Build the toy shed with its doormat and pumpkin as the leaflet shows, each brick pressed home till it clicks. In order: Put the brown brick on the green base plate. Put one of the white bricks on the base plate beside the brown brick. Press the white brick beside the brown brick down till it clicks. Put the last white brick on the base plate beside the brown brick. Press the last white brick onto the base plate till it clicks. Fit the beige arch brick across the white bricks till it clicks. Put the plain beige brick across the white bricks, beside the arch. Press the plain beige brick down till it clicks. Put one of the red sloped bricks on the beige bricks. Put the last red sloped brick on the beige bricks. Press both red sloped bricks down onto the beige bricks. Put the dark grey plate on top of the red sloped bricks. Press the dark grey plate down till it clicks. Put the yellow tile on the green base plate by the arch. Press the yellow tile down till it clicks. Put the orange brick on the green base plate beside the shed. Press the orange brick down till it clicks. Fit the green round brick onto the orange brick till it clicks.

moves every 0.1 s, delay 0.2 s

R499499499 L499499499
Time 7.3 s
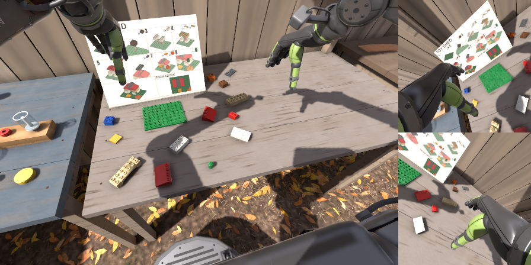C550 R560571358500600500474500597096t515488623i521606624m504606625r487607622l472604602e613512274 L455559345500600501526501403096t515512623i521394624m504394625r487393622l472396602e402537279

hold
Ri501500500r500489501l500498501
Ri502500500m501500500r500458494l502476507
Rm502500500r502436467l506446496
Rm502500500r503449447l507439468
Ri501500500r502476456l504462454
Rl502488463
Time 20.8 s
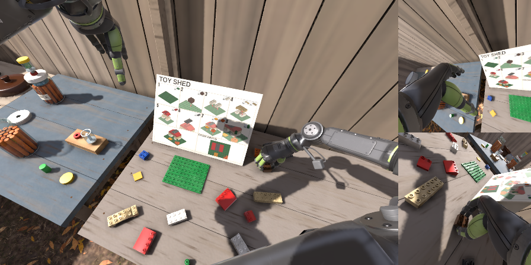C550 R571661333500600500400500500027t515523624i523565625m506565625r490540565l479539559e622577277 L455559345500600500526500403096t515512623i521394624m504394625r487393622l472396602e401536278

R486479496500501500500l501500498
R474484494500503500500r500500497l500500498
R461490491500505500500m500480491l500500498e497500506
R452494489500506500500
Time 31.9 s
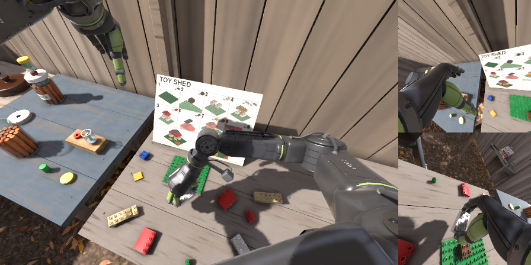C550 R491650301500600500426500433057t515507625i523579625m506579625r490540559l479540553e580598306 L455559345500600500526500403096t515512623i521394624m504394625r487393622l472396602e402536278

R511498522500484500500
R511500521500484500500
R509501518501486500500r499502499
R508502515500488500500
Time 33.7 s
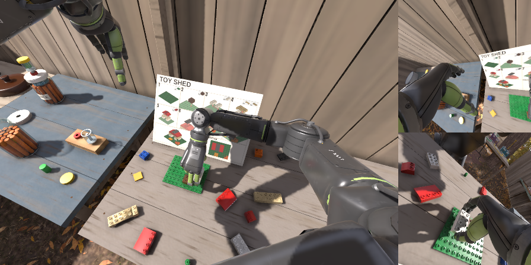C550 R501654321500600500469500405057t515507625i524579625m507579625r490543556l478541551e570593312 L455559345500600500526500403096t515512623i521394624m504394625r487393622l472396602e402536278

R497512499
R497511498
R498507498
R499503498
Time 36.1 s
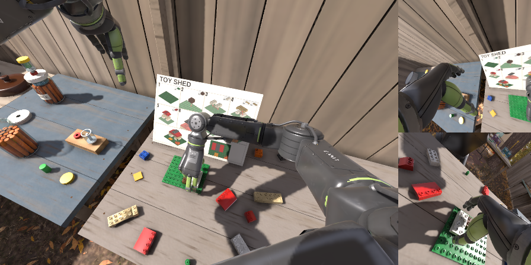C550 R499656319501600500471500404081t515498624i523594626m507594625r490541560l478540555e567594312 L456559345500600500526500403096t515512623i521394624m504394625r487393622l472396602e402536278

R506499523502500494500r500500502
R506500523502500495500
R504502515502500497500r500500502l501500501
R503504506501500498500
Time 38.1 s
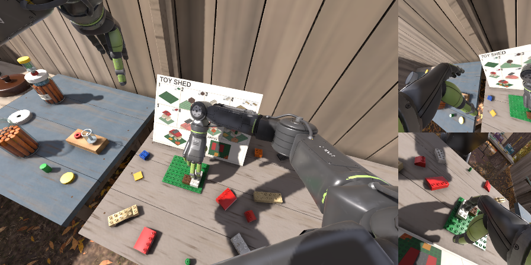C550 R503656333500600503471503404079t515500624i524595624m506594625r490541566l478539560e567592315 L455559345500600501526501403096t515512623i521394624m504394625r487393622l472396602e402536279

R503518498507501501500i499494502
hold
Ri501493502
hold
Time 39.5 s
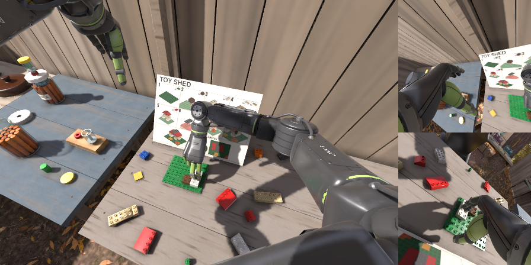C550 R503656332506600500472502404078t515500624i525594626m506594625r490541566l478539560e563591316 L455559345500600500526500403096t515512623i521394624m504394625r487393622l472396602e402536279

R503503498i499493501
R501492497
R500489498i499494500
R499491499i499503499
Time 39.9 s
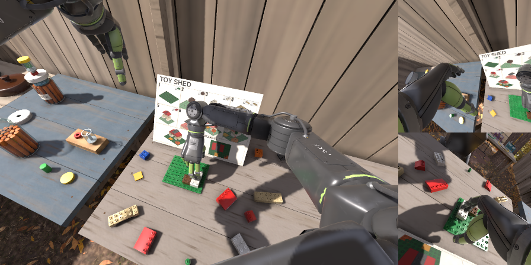C550 R503656332512599501471504404076t515500624i525589626m506593625r490541566l478539560e559591316 L455559345500600500526500403096t515512623i521394624m504394625r487393622l472396602e402536279

Ri499506499
Ri500506499
hold
R501499499
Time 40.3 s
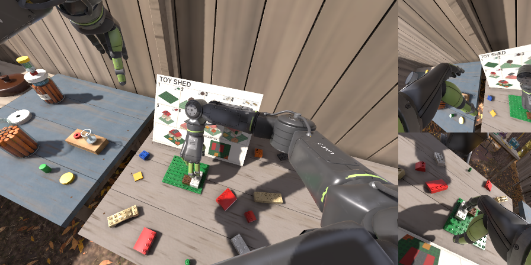C550 R502653331513599504471508405077t515500624i523591626m506593625r490541566l478539560e561590316 L456559345500600500526500403096t515512623i521394624m504394625r487393622l472396602e402536278

hold
R500497499500500501500t500494500i500506500m500506500
R501489499498499507500
R503481498496498513500
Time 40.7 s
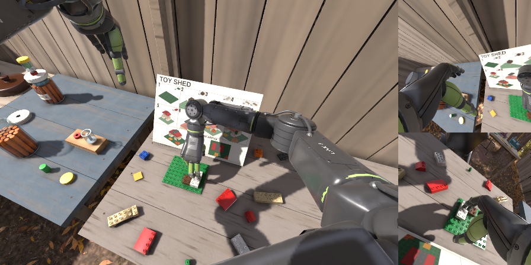C550 R503653331512599504471508405080t515499624i524594625m506595625r490541566l478539560e562589316 L455559345500600500526500403096t515512623i521394624m504394625r487393622l472396602e402536278

R509483487496495509500e521496498
R514489473498490503500
R519495460500486500500
R522501452500484500500
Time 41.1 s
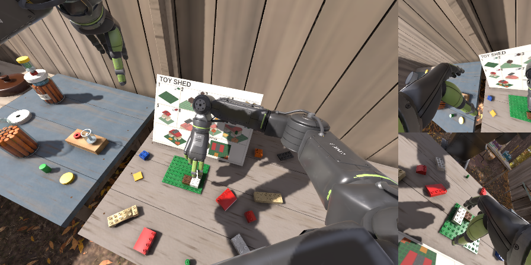C550 R504647327500600500477500403090t515494624i524599625m506599625r490541566l478539560e568588315 L455559345500600500526500403096t515512623i521394624m504394625r487393622l472396602e402536278

R524504450500483500500
R525504449499482500500
R524504450499483500500e518502491
R524505450500483500500
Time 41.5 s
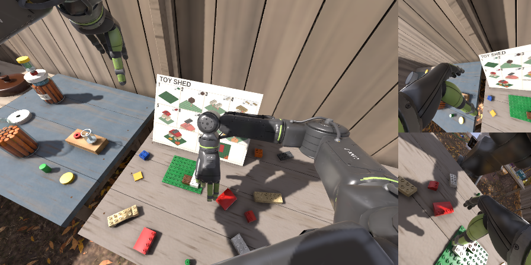C550 R514647307500600501501501400090t515494624i524599625m506599625r490541566l478539560e579590311 L455559345500600500526500403096t515512623i521394624m504394625r487393622l472396602e402536278

R524505450500483499500
R524504449499483499500
R524504449499483500500
R523504452500484500500
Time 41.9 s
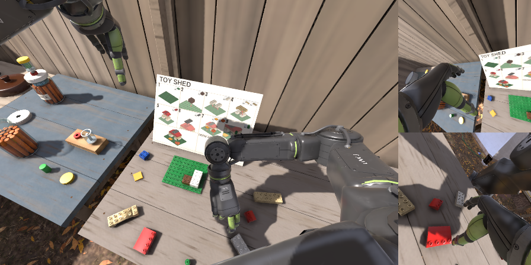C550 R525650285500600501527501404090t515494624i524599625m506599625r490541566l478539560e586592307 L455559345500600500526500403096t515512623i521394624m504394625r487393622l472396602e402536278

R518502462500487500500
R512501474499491500500
R506500486499495500500
R501500495
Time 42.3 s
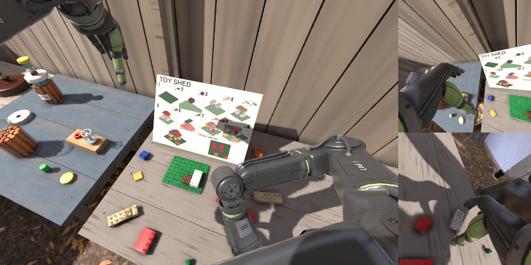C550 R533652267499600500548501412090t515494624i524599625m506599625r490541566l478539560e589596303 L455559345500600500526500403096t515512623i521394624m504394625r487393622l472396602e402536279

hold
hold
hold
R500510499t500505500i500494500m500495500
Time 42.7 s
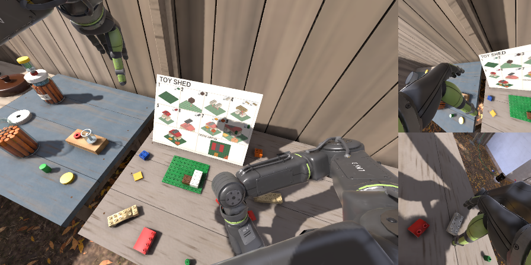C550 R534652265500600500550500414090t515494624i524599625m506599625r490541566l478539560e589597302 L455559345500600500526500403096t515512623i521394624m504394625r487393622l472396602e402536279

R499520498
R499521498t500505500i500494500m500495500
R500517499t500504500i500494500m500495500
R500511499t500505500i500494500m500495500
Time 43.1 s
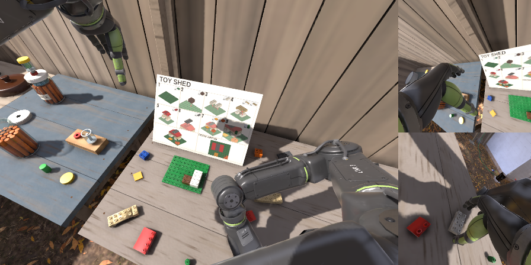C550 R534659265500600499550500414079t515499625i524593625m506595625r490541566l478539560e589599301 L455559345500600500526500403096t515512623i521394624m504394625r487393622l472396602e402536279

R499506499i500494500m500495500
R499502499t500504500i500494500m500495500
R500500499t500504500i500494500m500495500
Rt500504500i500495500m500495500
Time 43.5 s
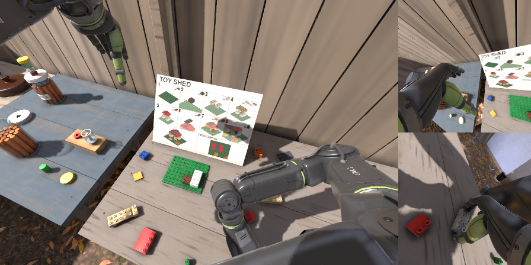C550 R534662265500600500550500414068t515504625i524585625m506589625r490541566l478539560e589600300 L455559345500600500526500403096t515512623i521394624m504394625r487393622l472396602e402536279

Rt500504500i500495500m500495500
Rt500499500i500499500m500495500
Rm500495500
Rm500498500
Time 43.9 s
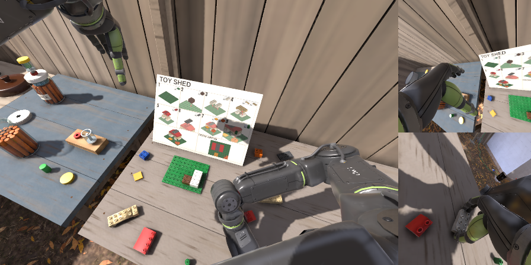C550 R534662265500600500550500414061t515506624i524582625m506583625r490541566l478539560e589600300 L455559345500600500526500403096t515512623i521394624m504394625r487393622l472396602e402536279

R500494499t501519499i499492499m500494498r500500498l501501499
R500489499t502537494i499483498m500486496r500500497l501500497
R500482500t503549488i498477496m500479494
R499478501t503546488r500500497l501500497
R491480509500504499500t504547487i498474495m499476493r500500497l501501497
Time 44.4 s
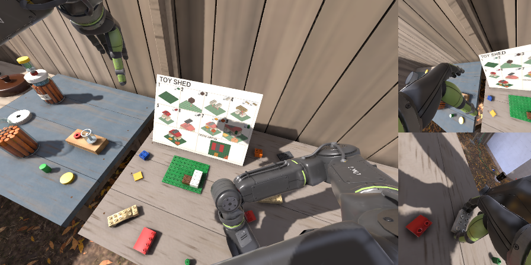C550 R534660265500600500550500414058t515508624i524581625m506581625r490541565l479539559e589599300 L455559345500600500526500403096t515512623i521394624m504394625r487393622l472396602e402536279

R483485520500509499500
R474490530500512500500r500500497l500500498
R468494536500514500500l500500498
R466497539501515500500
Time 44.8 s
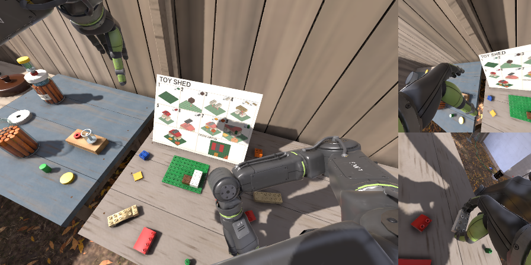C550 R529652271500600500542499409057t515508625i524580625m506581625r490540561l479540555e586596305 L455559345500600500526500403096t515512623i521394624m504394625r487393622l472396602e402536279

R466498539501515500500r500501497l500501498e480495512
R466497540500516500500e478495512
R466497540500516500500e477497510
R467498539501515501500r500501498l500501499e476498509
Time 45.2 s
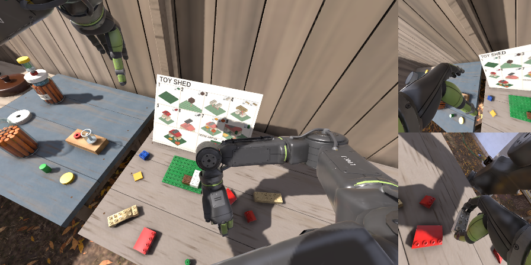C550 R514651289501600500521500402057t515508625i524580625m506581625r490541558l479540553e577594310 L455559345500600500526500403096t515512623i521394624m504394625r487393622l472396602e402536278

R467498539501514501500
R468498537501514500500
R469498535501514500500
R473500531501512500500
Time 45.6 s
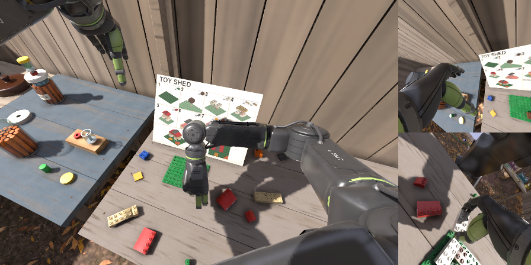C550 R502650304500600499500499400057t515508625i524580625m506581625r490542556l478541551e569594312 L455559345500600500526500403096t515512623i521394624m504394625r487393622l472396602e402536278

R477501527501511500500
R481502523501509501500
R485503518501507501500
R490505512500506500500
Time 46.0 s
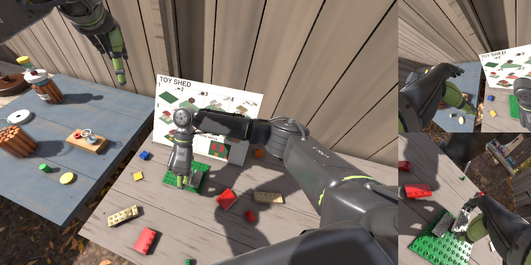C550 R489650320500600500479500402057t515508625i524580625m506581625r490542556l478541551e555593315 L456559345500600500526500403096t515512623i521394624m504394625r487393622l472396602e402536278

R494507507500505500500
R496506504501503500500
R498503502501502500500
R499501501
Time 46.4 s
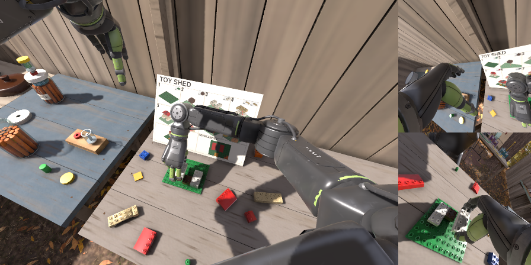C550 R485652325500600499472499404057t515508625i524580625m506581625r490542556l478541551e552593314 L456559345500600500526500403096t515512623i521394624m504394625r487393622l472396602e402536278

hold
R500500499
hold
hold
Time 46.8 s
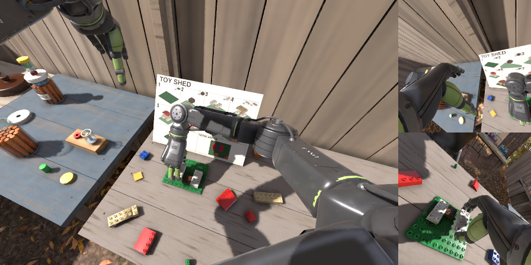C550 R484654326500600500470500405057t515508625i524580625m506581625r490542556l478541551e551593314 L456559345500600500526500403096t515512623i521394624m504394625r487393622l472396602e402536278

hold
R500500498500501500500
R500502498
R502507498500501500500
R503512498
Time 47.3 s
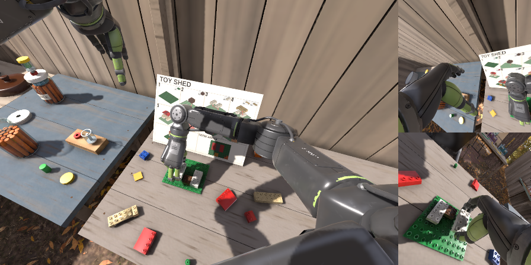C550 R484654325500600500469500405057t515508625i524580625m506581625r490542556l478541551e551594314 L456559345500600500526500403096t515512623i521394624m504394625r487393622l472396602e402536278

R503511497
R501506497
R501503497
R500502498
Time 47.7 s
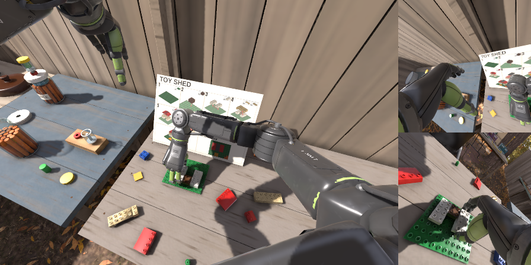C550 R484659325500600500469500405057t515508625i524580625m506581625r490542556l478541551e551596313 L456559345500600500526500403096t515512623i521394624m504394625r487393622l472396602e402536278

R500502498
hold
R500502498
Rt505548486i497475494m500478494r500501500
hold
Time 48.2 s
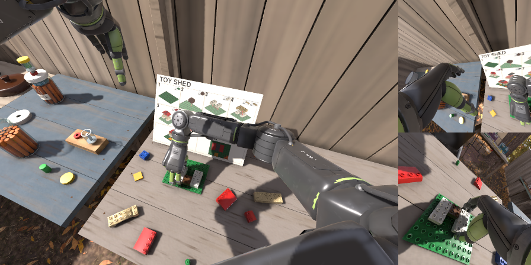C550 R484660325500600500469500405057t515508624i524580625m506580625r490543556l478541551e550596313 L455559345500600500526500403096t515512623i521394624m504394625r487393622l472396602e402536278

hold
R501500499t502526497i499487499m500488498
R501499499t499500500i501500500m499500500r500499500e500497502
Rt500498500i500502500m500502500
R501498499t500496500i500504500m500504500
R501497499t500492499i500510500m500510500r500499502l500499501
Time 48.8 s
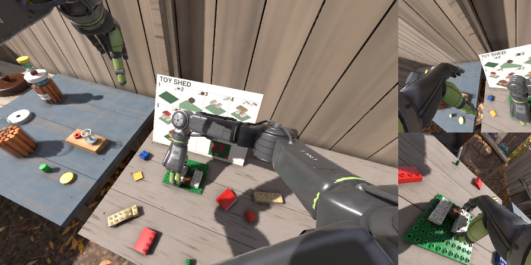C550 R484660324500600500469500405060t515506624i524581625m506581625r490542556l478541551e551596313 L455559345500600500526500403096t515512623i521394624m504394625r487393622l472396602e402536278

R500493499t500490499i500513500m500513500r500498503l500499504
R500483499501500499500t500495500i500509500m500508500r500499506l500499503
R501474503502500496500t500500501i499503500r500499504l501499506
R506481520502500492500t500503501l501499504
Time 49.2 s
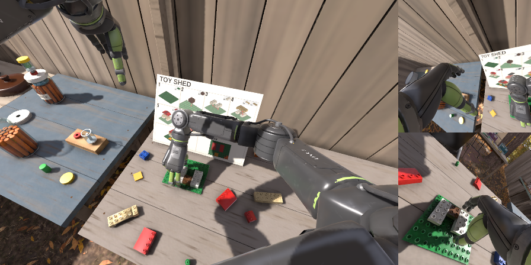C550 R484658324500600500469500405080t515497624i524593626m506593625r490540559l478540554e551595313 L456559345500600500526500403096t515512623i521394624m504394625r487393622l472396602e402536278

R510493534503500490500t500503500r500500502l501499504
R508501526502500493500r500500502l500500502
R504504511r500500502
R502507502r500500502l500500501
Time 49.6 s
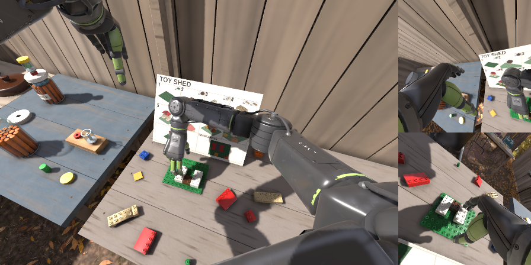C550 R488652335512599503469507405079t515500624i523594626m506594625r490540563l479539559e545588316 L456559345500600500526500403096t515512623i521394624m504394625r487393622l472396602e402536278

R501509499
R502510499r500500502
R503511499
R503512499501500499500i500499500
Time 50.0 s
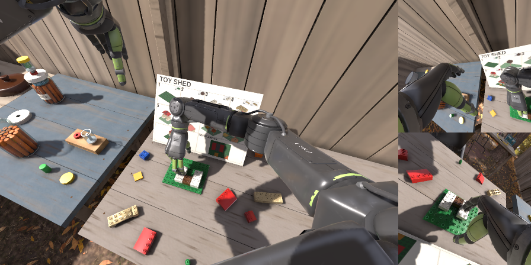C550 R488655336512599503469507405078t515500624i524594625m506593625r491540565l479539560e543589316 L456559345500600501526501403096t515512623i521394624m504394625r487393622l472396602e402536278

R503511500
hold
Ri500497500
hold
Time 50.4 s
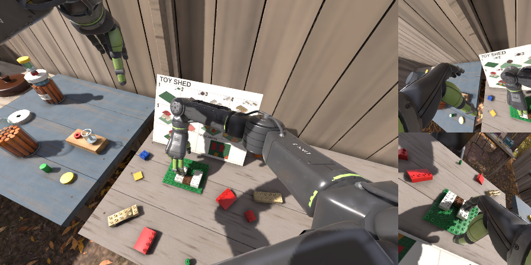C550 R488655337512599501469505405079t515500624i524595625m507594625r491540566l479539560e542590316 L455559345500600501526501403096t515512623i521394624m504394625r487393622l472396602e402536279

Ri500496501
R503510499
R503514499
R504518500504500499500i500496501
R506517499506500504500i500496501m499501501
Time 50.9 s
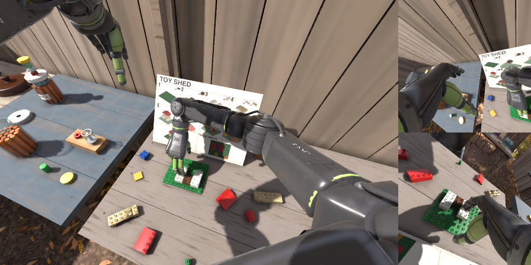C550 R488656337511599501469504405079t515500624i524595625m507593625r491540566l479539560e542590316 L455559345500600500526500403096t515512623i521394624m504394625r487393622l472396602e402536279

R507517498508500509500
R507517498509500511500e535510496
R507517498510500511500i500495502e532509496
Ri500494502
